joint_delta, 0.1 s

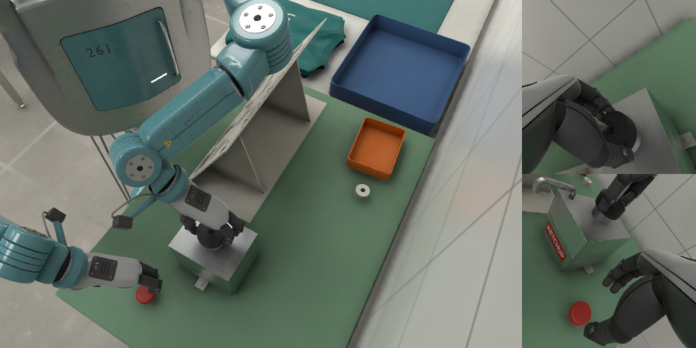R joints 41 34 -37 93 64 -71 -26, 497 -167 99, -1 0 -100, 52 86 0, 56, tips 16 11 124, 24 82 125, 7 83 125. L joints 89 -3 -103 76 61 -100 129, 497 3 148, -1 0 -100, -66 -75 1, 48, tips 16 -13 125, 21 -76 125, 4 -76 126. Torso joints 399. Base. Camera 798 -51 840, -46 24 -85, 48 88 -1

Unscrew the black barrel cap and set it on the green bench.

R501500500500500499500501t500500500i501501500m500500500 L490504516491480492484502t500499500i500497500m500497500 B500500500
